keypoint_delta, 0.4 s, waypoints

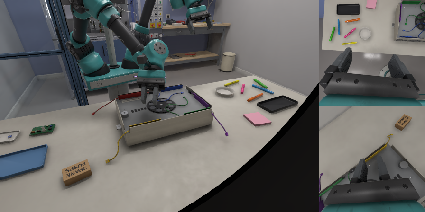R -37 279 499, -11 64 -76, -99 1 15, 28. L 216 105 942, 29 79 -53, -95 17 -27, 94. Camera 422, 0 52 85, 100 1 0

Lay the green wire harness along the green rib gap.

R579505633552482500552482474 L500500500
